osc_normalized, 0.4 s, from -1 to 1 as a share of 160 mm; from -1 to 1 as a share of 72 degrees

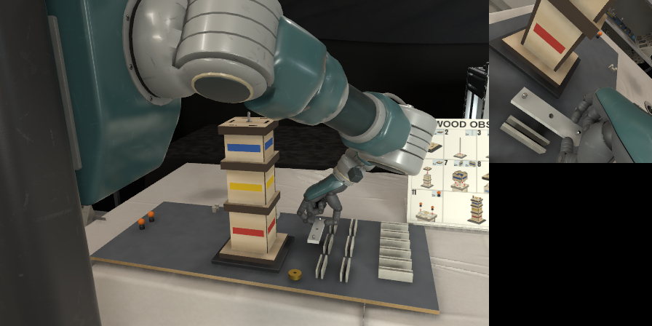R 590 -178 45, 0 0 -100, -5 100 0, 12, tips 18 28 107, 17 64 108, 6 45 63, -10 43 56, -22 42 51. Base. Camera -337 -324 498, 90 33 -29, 33 -94 -5

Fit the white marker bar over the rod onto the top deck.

[-0.002, -0.005, 0.481, 0.001, 0.000, -0.129, 1.00, 0.000, 0.000, 0.000, 0.000, 0.000, 0.000, 0.000, 0.000, 0.000, 0.000, 0.000, 0.000, 0.000, 0.000, 0.000, 0.000, 0.000, 0.000]
